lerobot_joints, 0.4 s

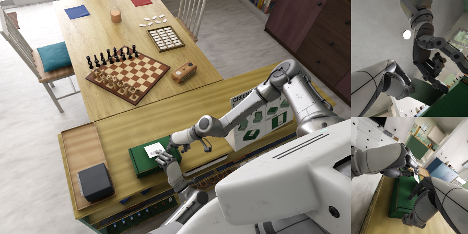R joints 65 48 -118 102 -26 -14 97, 479 -84 823, 3 6 -100, 40 91 6, 26, tips 14 22 134, 16 82 136, 7 47 80, -11 43 71. L joints 6 6 -69 88 77 89 -92, 477 12 870, 89 35 -28, -31 3 -95, 0, tips 18 -49 133, 19 -60 135, 7 -49 68, -11 -47 60. Torso joints 845. Base. Camera 73 176 1779, 50 -29 -82, -43 -90 6
{"right_j1.pos": 64.5, "right_j2.pos": 47.8, "right_j3.pos": -118.4, "right_j4.pos": 101.7, "right_j5.pos": -26.0, "right_j6.pos": -13.5, "right_j7.pos": 97.4, "right_grip.pos": 25, "right_thumb_x.pos": 13.9, "right_thumb_y.pos": 22.0, "right_thumb_z.pos": 133.9, "right_index_x.pos": 16.5, "right_index_y.pos": 82.3, "right_index_z.pos": 136.1, "right_middle_x.pos": 6.9, "right_middle_y.pos": 46.8, "right_middle_z.pos": 79.9, "right_ring_x.pos": -10.8, "right_ring_y.pos": 43.2, "right_ring_z.pos": 71.2, "left_j1.pos": 6.0, "left_j2.pos": 6.2, "left_j3.pos": -69.3, "left_j4.pos": 87.9, "left_j5.pos": 76.8, "left_j6.pos": 88.9, "left_j7.pos": -91.6, "left_grip.pos": 0, "left_thumb_x.pos": 18.3, "left_thumb_y.pos": -48.9, "left_thumb_z.pos": 133.2, "left_index_x.pos": 18.7, "left_index_y.pos": -59.7, "left_index_z.pos": 134.9, "left_middle_x.pos": 7.2, "left_middle_y.pos": -48.6, "left_middle_z.pos": 67.8, "left_ring_x.pos": -10.8, "left_ring_y.pos": -46.8, "left_ring_z.pos": 60.5, "t1.pos": 844.9, "forward.pos": 0.0, "left.pos": 0.0, "turn_left.pos": 0.0}

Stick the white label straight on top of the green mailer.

{"right_j1.pos": 64.8, "right_j2.pos": 47.0, "right_j3.pos": -119.0, "right_j4.pos": 101.0, "right_j5.pos": -25.4, "right_j6.pos": -13.4, "right_j7.pos": 97.4, "right_grip.pos": 29, "right_thumb_x.pos": 13.9, "right_thumb_y.pos": 21.8, "right_thumb_z.pos": 133.9, "right_index_x.pos": 16.2, "right_index_y.pos": 88.2, "right_index_z.pos": 135.6, "right_middle_x.pos": 6.9, "right_middle_y.pos": 46.8, "right_middle_z.pos": 80.0, "right_ring_x.pos": -10.9, "right_ring_y.pos": 43.5, "right_ring_z.pos": 70.8, "left_j1.pos": 6.2, "left_j2.pos": 6.0, "left_j3.pos": -69.1, "left_j4.pos": 87.4, "left_j5.pos": 77.0, "left_j6.pos": 88.8, "left_j7.pos": -91.4, "left_grip.pos": 0, "left_thumb_x.pos": 27.9, "left_thumb_y.pos": -66.9, "left_thumb_z.pos": 125.2, "left_index_x.pos": 21.0, "left_index_y.pos": -41.7, "left_index_z.pos": 127.0, "left_middle_x.pos": 7.2, "left_middle_y.pos": -48.1, "left_middle_z.pos": 68.2, "left_ring_x.pos": -10.8, "left_ring_y.pos": -46.1, "left_ring_z.pos": 60.8, "t1.pos": 844.4, "forward.pos": 0.0, "left.pos": 0.0, "turn_left.pos": 0.0}
